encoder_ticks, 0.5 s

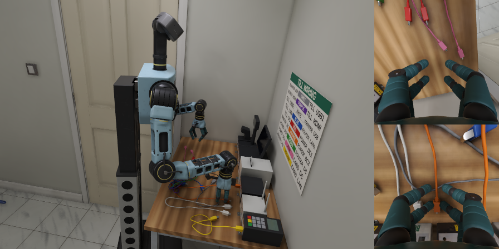R joints -6 21 -14 105 19 -93 -56, 362 -243 17, 0 0 -100, 27 96 -1, 18, tips 19 -17 131, 19 17 131, -19 13 129, -19 -13 128. L joints -18 18 -9 131 15 -109 -13, 299 226 103, 0 0 -100, -84 54 0, 30, tips 18 23 131, 19 -23 131, -19 -23 131, -19 23 131. Torso joints 870. Base. Camera 71 -1097 798, 10 90 -41, 99 -9 6
1977,2287,1890,3240,2259,987,1407,18,19,-17,131,19,17,131,-19,13,129,-19,-13,128,1845,2257,1944,3537,2217,807,1901,30,18,23,131,19,-23,131,-19,-23,131,-19,23,131,870,0,0,2048

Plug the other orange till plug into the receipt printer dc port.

1982,2294,1898,3290,2270,934,1418,17,19,-16,131,19,17,131,-19,-2,122,-19,2,121,1844,2257,1944,3537,2217,807,1901,30,18,23,131,19,-22,132,-19,-23,131,-19,24,130,870,0,0,2048
